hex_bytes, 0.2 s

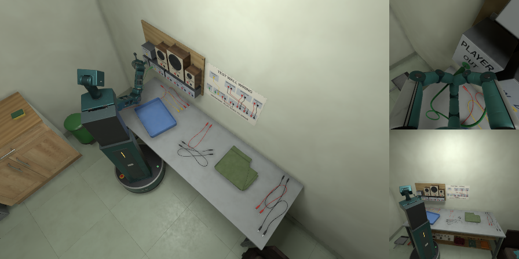R -486 1330 1505, 16 66 73, 93 16 -34, 0, tips 0 -10 138, 5 3 134, -9 5 138. Base. Camera 1620, 0 86 52, 100 0 0

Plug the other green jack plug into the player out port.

81480D80F800800800E7680080D7F37F37FA7ED80D7FA7ED800800800
